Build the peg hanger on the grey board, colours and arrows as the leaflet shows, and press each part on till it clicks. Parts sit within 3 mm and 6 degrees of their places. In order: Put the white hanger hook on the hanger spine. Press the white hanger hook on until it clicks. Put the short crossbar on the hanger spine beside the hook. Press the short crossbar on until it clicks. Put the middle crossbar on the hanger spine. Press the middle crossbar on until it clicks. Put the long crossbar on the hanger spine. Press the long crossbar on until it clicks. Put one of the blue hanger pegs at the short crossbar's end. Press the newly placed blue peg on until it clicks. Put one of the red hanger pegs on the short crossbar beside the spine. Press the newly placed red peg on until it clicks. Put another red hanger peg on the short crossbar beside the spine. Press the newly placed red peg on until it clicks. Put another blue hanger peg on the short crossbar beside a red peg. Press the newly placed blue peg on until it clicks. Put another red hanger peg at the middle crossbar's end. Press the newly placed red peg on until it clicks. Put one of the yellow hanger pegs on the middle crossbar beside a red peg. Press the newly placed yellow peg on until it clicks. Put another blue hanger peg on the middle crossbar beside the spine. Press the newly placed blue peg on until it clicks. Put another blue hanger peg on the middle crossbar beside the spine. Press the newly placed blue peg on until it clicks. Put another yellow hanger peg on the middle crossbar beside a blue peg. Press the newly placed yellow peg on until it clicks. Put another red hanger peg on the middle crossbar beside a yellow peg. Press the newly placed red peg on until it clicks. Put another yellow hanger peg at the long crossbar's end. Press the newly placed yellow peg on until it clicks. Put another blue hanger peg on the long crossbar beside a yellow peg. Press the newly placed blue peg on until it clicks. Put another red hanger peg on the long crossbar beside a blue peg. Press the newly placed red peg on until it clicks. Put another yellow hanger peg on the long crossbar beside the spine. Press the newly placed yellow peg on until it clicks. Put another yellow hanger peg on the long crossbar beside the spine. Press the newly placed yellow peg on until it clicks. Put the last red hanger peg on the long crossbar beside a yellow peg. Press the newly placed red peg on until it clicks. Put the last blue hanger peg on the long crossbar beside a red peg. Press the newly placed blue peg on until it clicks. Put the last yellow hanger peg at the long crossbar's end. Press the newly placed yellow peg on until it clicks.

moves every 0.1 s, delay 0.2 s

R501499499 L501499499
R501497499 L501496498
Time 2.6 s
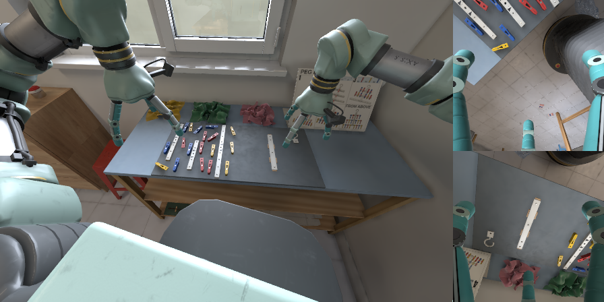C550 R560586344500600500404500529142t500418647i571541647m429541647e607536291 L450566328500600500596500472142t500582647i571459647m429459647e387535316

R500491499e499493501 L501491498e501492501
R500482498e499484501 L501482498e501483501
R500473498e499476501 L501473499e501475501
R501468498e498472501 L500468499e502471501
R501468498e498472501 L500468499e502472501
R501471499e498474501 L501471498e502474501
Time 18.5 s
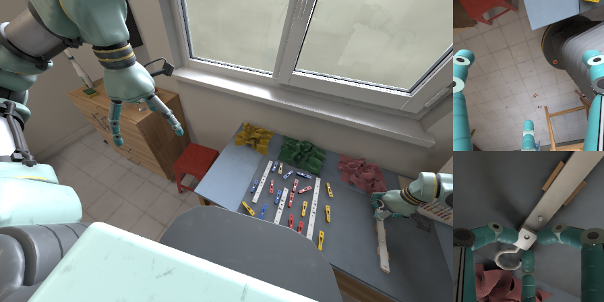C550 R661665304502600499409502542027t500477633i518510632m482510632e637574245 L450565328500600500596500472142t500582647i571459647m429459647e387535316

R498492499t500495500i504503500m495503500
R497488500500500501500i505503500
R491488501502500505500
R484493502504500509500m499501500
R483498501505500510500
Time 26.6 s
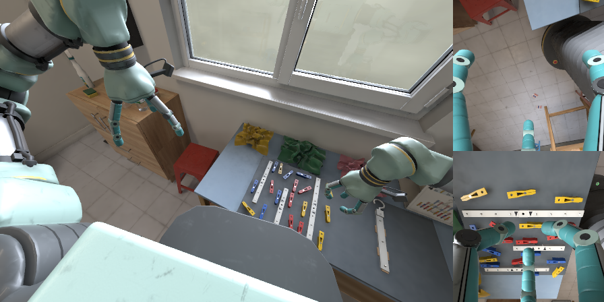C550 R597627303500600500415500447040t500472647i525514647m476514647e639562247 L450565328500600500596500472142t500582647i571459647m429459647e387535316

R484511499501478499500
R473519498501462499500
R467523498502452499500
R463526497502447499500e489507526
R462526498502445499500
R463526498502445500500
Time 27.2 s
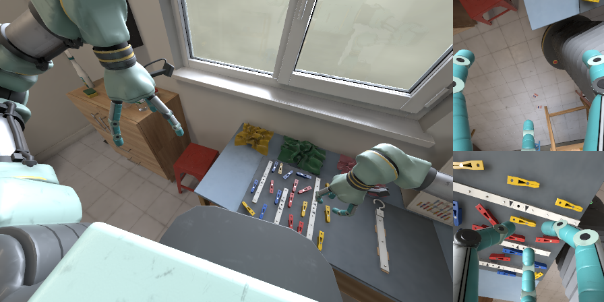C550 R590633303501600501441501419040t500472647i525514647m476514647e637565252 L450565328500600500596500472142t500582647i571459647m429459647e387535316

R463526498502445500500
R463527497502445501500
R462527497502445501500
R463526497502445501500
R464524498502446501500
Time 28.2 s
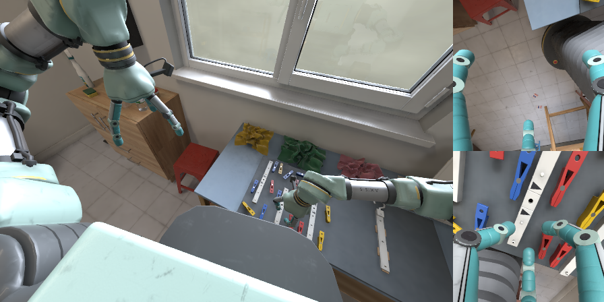C550 R558657302494600503584507446040t500472647i525514647m476514647e622573275 L450565328500600500596500472142t500582647i571459647m429459647e387535316

hold
hold
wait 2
R501498498
hold
hold
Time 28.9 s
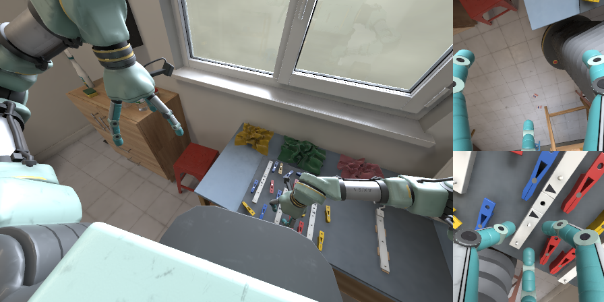C550 R556658302494600503588507453040t500472647i525514647m476514647e621573277 L450565328500600500596500472142t500582647i571459647m429459647e387535316

hold
R500507500
R500514500e496507502
R500516499
R500512499
hold
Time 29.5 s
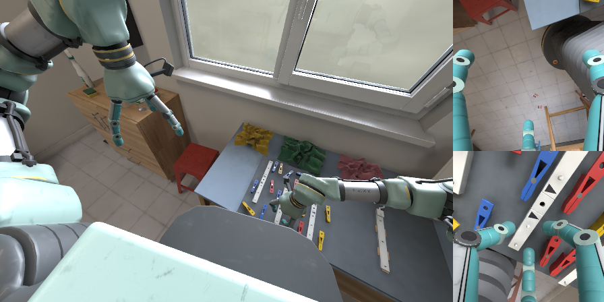C550 R556660302494600503588507453040t500472647i525514647m476514647e621574277 L450565328500600500596500472142t500582647i571459647m429459647e387535316

hold
hold
Rt500507501i495497500m504497500
Rt500505502
Rt500505502i494497500m506496500
Rt500505501
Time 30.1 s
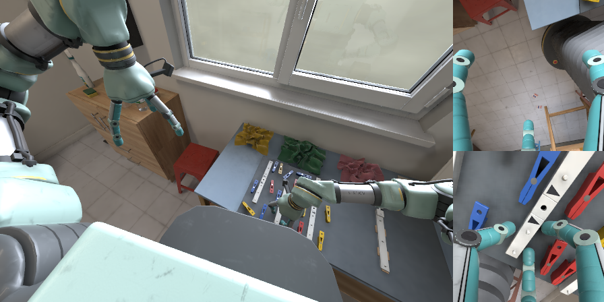C550 R556664302494600503588507453039t500473647i524514647m476514647e620576277 L450565328500600500596500472142t500582647i571459647m429459647e387535316

Rt500507501i499499500m501499500
Rt500506501
Rt500506501i500499499m499500499
Rt500510498i500499498
Rt500514495i501498498m499499498
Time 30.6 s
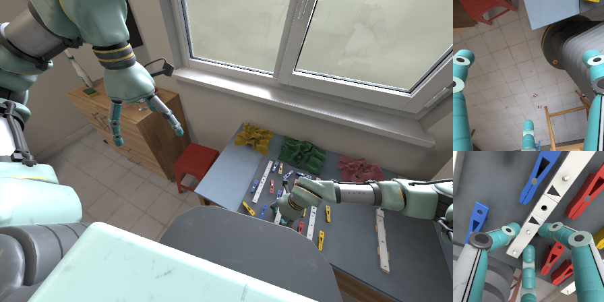C550 R556663302494600504588507453028t500479650i520512647m480512647e620576277 L450565328500600500596500472142t500582647i571459647m429459647e387535316

Rt500517493m499497499
Rt500517492i501495499m499495499
hold
hold
R500497499
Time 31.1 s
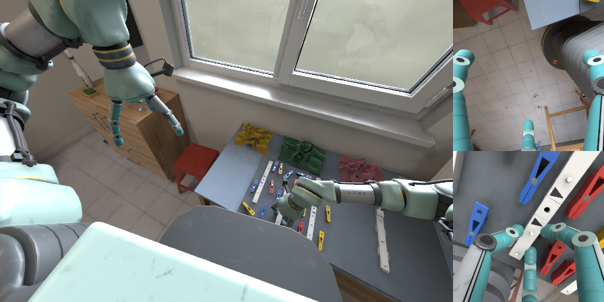C550 R556664302494600503588507453028t500484650i520515646m480515646e620576277 L450565328500600500596500472142t500582647i571459647m429459647e387535316

R500495499t500513495i499493501m500492501
R500490499t500515493i500491501m500491501
R501486499t500516492
R501481499i498490500m502490500
R501479499t500517491i497489498m503489498
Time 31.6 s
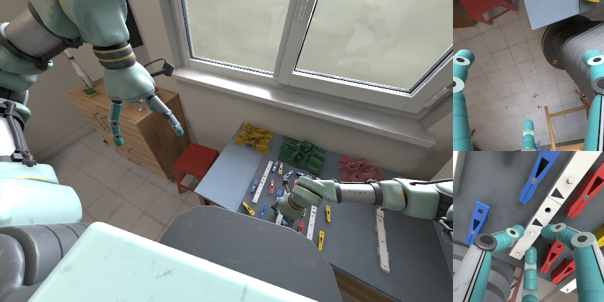C550 R556662302494600503588507453028t500485649i520516647m480516647e620575277 L450565328500600500596500472142t500582647i571459647m429459647e387535316

R500484499i495488496m504489496
R500491499
hold
hold
hold
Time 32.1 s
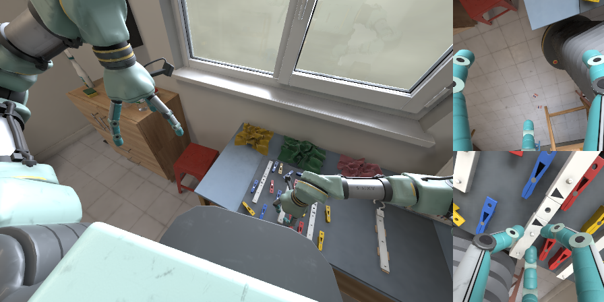C550 R557656302494600504588507453027t500485649i519515648m480515648e621571277 L450565328500600500596500472142t500582647i571459647m429459647e387535316

R507491498500508500500
R514485498500517500500
R524486497500529500500
R530493496500536499500
R534498495499541499500
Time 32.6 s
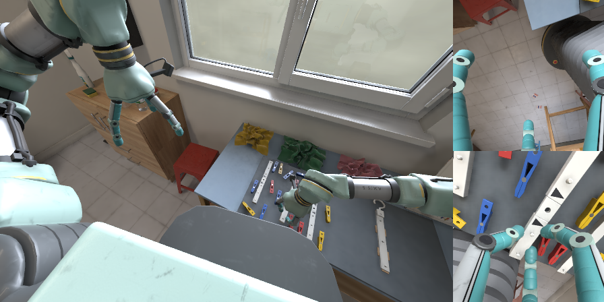C550 R559653301494600504581507442027t500485649i519515648m480515647e623570275 L450565328500600500596500472142t500582647i571459647m429459647e387535316

R534499495499542499500
R535499496499542500500
R534499496500541500500
R535499496500542499500e513500474
R534499496499542499500
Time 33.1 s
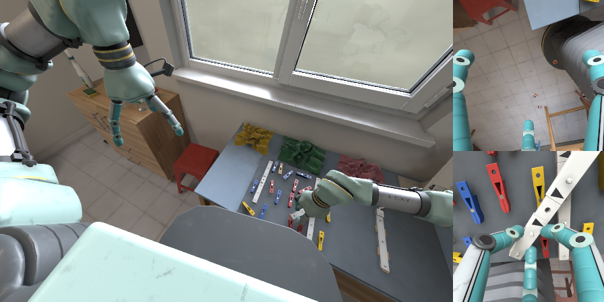C550 R574652300498600505532506405027t500485649i519515648m480515647e631572262 L450565328500600500596500472142t500582647i571459647m429459647e387535316

R534499496499542499500
R534499496499541500500
R534499496499541500500
R534499496499541500500
R534499496500542500500
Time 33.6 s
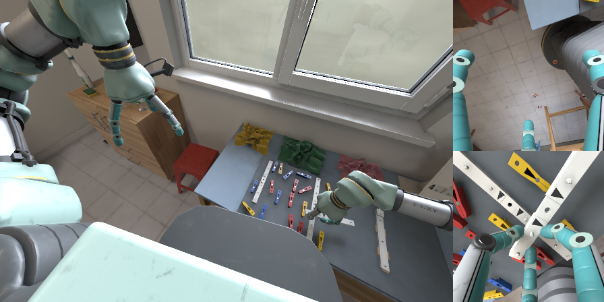C550 R590652299502600504468504405027t500485649i519515648m480515647e636572250 L450565328500600500596500472142t500582647i571459647m429459647e387535316

R534499496500542500500
R534499496500542500500
R534499496499541500500
R535499496499541500500
R535498496500541501500e503496487
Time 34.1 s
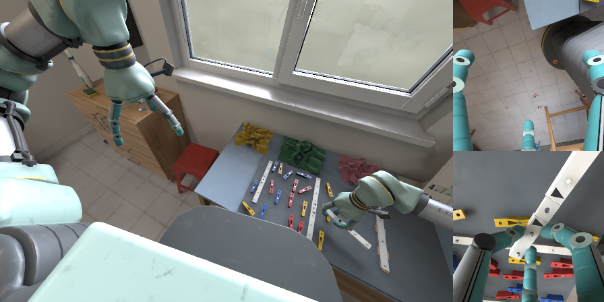C550 R605652297503600502417503444027t500485649i519515648m480515647e639572240 L450565328500600500596500472142t500582647i571459647m429459647e387535316

R534498496500542501500
R534498496500542501500
R534499496500542500500
R534499496500541500500
R534499496500541500500
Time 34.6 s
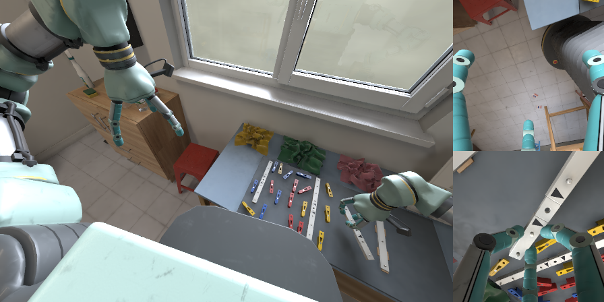C550 R620652296501600499400502505027t500485649i519515648m480515647e641571233 L450565328500600500596500472142t500582647i571459647m429459647e387535316

R534499497500542501500
R534499496500542501500
R534498496501542500500
R534498495501541500500
R534498496501541500500
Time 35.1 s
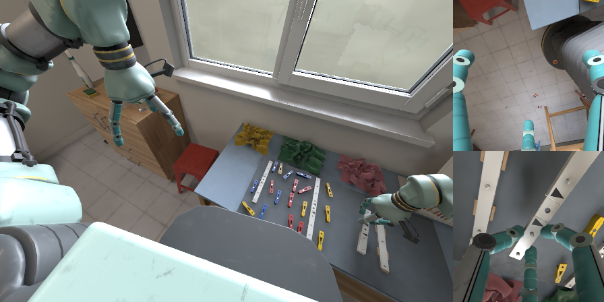C550 R636652294500600498424501565027t500485649i519515648m480515647e641571228 L450565328500600500596500472142t500582647i571459647m429459647e387535316

R534499496501542500500
R534499496501542500500
R534500496501542500500
R533501496501541500500
R533506496501541500500
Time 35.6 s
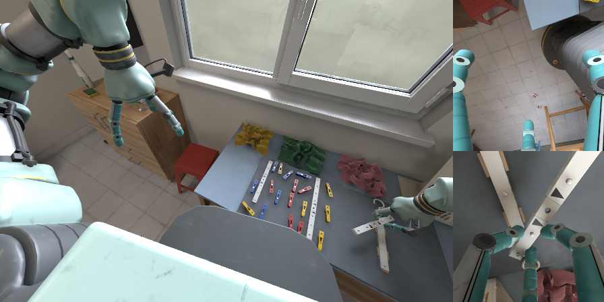C550 R651653293499600500479499598027t500485649i519515648m480515647e641572226 L450565328500600500596500472142t500582647i571459647m429459647e387535316

R532512496501540500500e498507511
R528516496501535500500e497509512
R522515497500528499500
R513510497500517499500
hold
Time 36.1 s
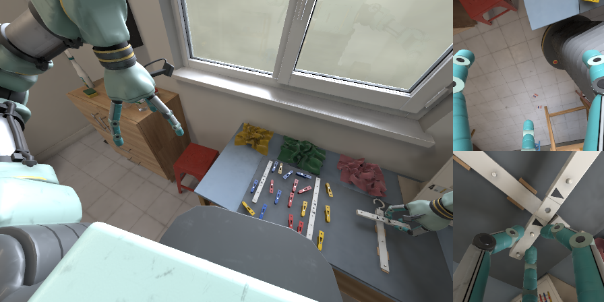C550 R666657291499600502538499592027t500485649i519515648m480515647e641574228 L450565328500600500596500472142t500582647i571459647m429459647e387535316

hold
hold
hold
hold
R498498500
hold
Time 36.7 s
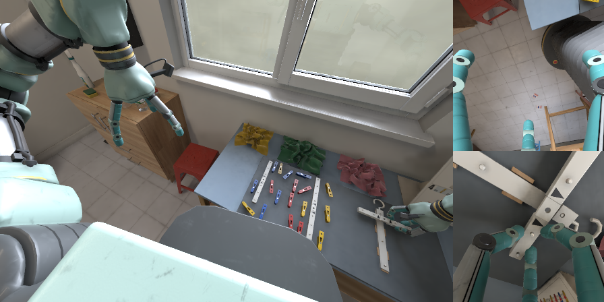C550 R668660291500600502548498588027t500485649i519515648m480515647e640576229 L450565328500600500596500472142t500582647i571459647m429459647e387535316

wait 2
R498502499
R498506499501501501500
R499507498
R499505499
R499503499
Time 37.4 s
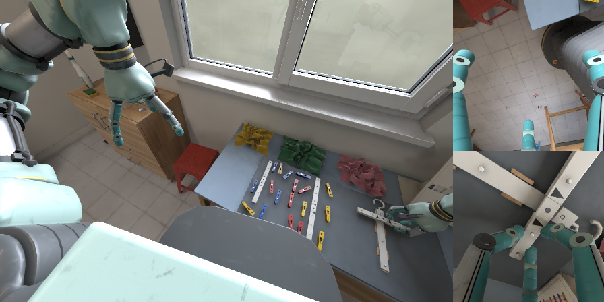C550 R668661291500600502548498588027t500485649i519515648m480515647e640577230 L450565328500600500596500472142t500582647i571459647m429459647e387535316

R499503500
R499502499
hold
R499499499
hold
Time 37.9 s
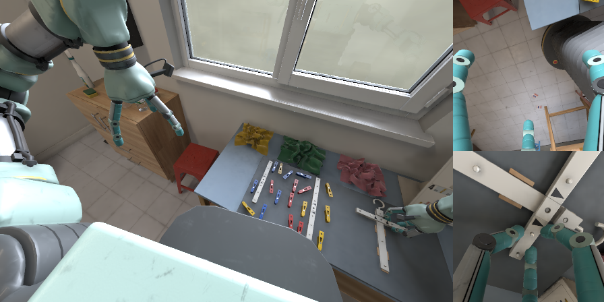C550 R668663291499600503548498588027t500485649i519515648m480515647e639578230 L450565328500600500596500472142t500582647i571459647m429459647e387535316

hold
R500499501t500509496i498495498m502495498
R500499502t500501500i499500500m501500500
R501499502499500499500t500499500i501501500m499501500
R502499502497499499500t500497500i503501500m497501500
R503499500t500497499i504502500m496501500
R505499499t500492499i505501500m494501500
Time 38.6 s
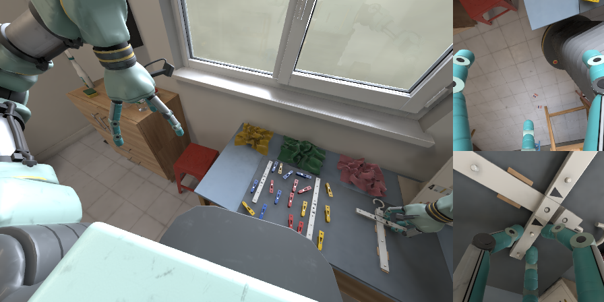C550 R668663292499600502548498588029t500483649i520516648m480517647e639579231 L450565328500600500596500472142t500582647i571459647m429459647e387535316

R506499496t500492498i501498500m496499500
R507499495t500495498i498496499m499497499
R507498494t500500499i496495499m503495500
R507498494m505495499
R506497496t500502500
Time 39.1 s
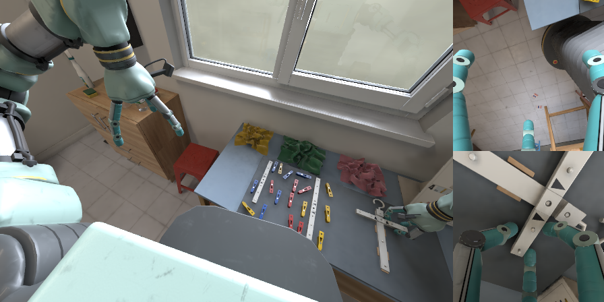C550 R670664291500600500547500588039t500474647i523516648m475517647e639579233 L450565328500600500596500472142t500582647i571459647m429459647e387535316

R504495497
R500490499m501499500
R496485501i500499500
R490485506502500499500
R485489511505500497500
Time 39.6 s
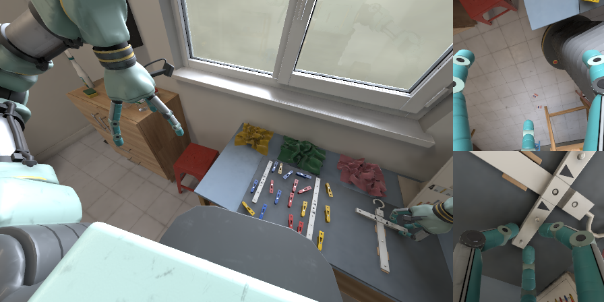C550 R673663290500600500547500588031t500476647i520512647m480512646e639578233 L450565328500600500596500472142t500582647i571459647m429459647e386535316

R483494513506500497500
R483497514506500497500
R483498514506500497500e498510496
R483498514506500497500e494522494
R483498514506500497500e490532492
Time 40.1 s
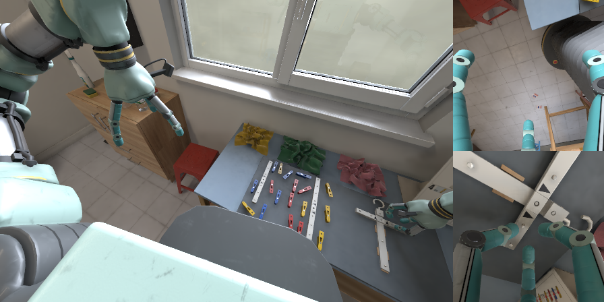C550 R668659294503600506547493588031t500477647i520512647m480512646e640576229 L450565328500600500596500472142t500582647i571459647m429459647e387535316

R483497514506500497500e487536494
R487498510505500497500e489528496
Re493516499
R498498501
hold
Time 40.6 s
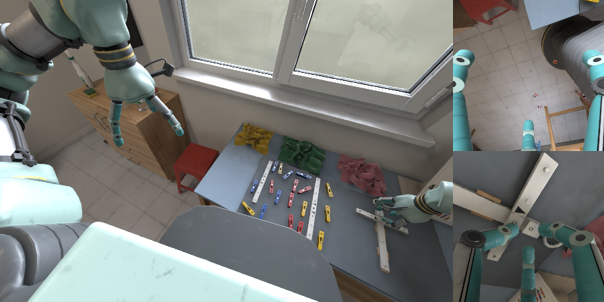C550 R661658301507599514547484587031t500477647i520512647m480512646e636588226 L450565328500600500596500472142t500582647i571459647m429459647e387535316

hold
R499500499
R500503499
R500508498
R499511499
R499513499
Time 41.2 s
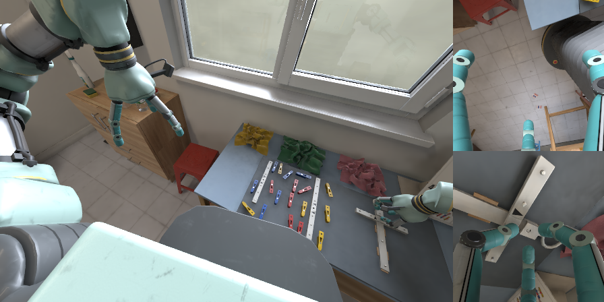C550 R661659302508598515547483587031t500477647i520512647m480512646e636589225 L450566328500600500596500472142t500582647i571459647m429459647e387535316

R499516500500500500500
hold
Rt500495503
R501513502t500493504
Rt500493504
